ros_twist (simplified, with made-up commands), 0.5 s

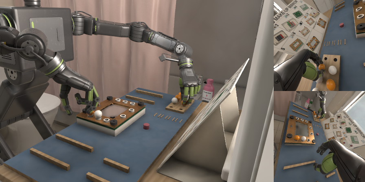R 452 -212 138, -1 0 -100, 58 82 -1, 37, tips 15 21 124, 24 73 125, 6 73 125, -10 40 66, -21 39 59. L 624 250 50, 0 0 -100, -64 76 0, 16, tips 15 -31 124, 24 -62 125, 6 -62 125, -10 -40 65, -21 -39 59. Base. Camera 894 -661 423, -46 82 -34, 87 50 3

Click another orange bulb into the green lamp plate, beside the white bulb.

right_twist: {linear: {x: 0.001, y: 0.001, z: 0.000}, angular: {x: 0.00, y: 0.00, z: 0.00}}
right_gripper: {position: 0.037}
right_thumb: {thumb_x: 0.000, thumb_y: 0.000, thumb_z: 0.000}
right_index: {index_x: 0.000, index_y: 0.000, index_z: 0.000}
right_middle: {middle_x: 0.000, middle_y: 0.000, middle_z: 0.000}
right_ring: {ring_x: 0.000, ring_y: 0.000, ring_z: 0.000}
right_little: {little_x: 0.000, little_y: 0.000, little_z: 0.000}
left_twist: {linear: {x: 0.000, y: -0.002, z: 0.043}, angular: {x: 0.00, y: 0.00, z: 0.00}}
left_gripper: {position: 0.001}
left_thumb: {thumb_x: 0.002, thumb_y: -0.016, thumb_z: -0.008}
left_index: {index_x: -0.002, index_y: 0.007, index_z: -0.004}
left_middle: {middle_x: 0.000, middle_y: 0.009, middle_z: -0.004}
left_ring: {ring_x: 0.000, ring_y: 0.000, ring_z: -0.007}
left_little: {little_x: -0.001, little_y: 0.000, little_z: -0.003}
cmd_vel: {linear: {x: 0.000, y: 0.000}, angular: {z: 0.000}}
